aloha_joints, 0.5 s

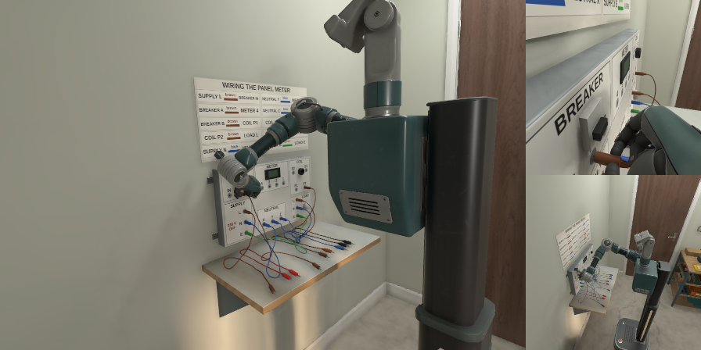R joints 111 -1 -124 89 -105 102 7, 593 -2 243, 62 -13 -77, -2 -99 14, 1, tips 17 35 106, 18 56 109, 6 45 63, -10 44 56, -22 42 51. Torso joints 721. Base. Camera -235 580 474, 76 -63 -15, -64 -76 -6
[1.929, -0.024, -2.161, 1.556, -1.834, 1.782, 0.119, 0.01, 0.017, 0.035, 0.106, 0.018, 0.056, 0.109, 0.006, 0.045, 0.063, -0.010, 0.044, 0.056, -0.022, 0.042, 0.051, 0.721, 0.000, 0.000, 0.000]

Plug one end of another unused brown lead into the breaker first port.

[1.888, -0.022, -2.133, 1.481, -1.884, 1.794, 0.060, 0.00, 0.021, 0.059, 0.090, 0.024, 0.033, 0.091, 0.006, 0.045, 0.063, -0.010, 0.044, 0.055, -0.022, 0.042, 0.051, 0.720, 0.000, 0.000, 0.000]
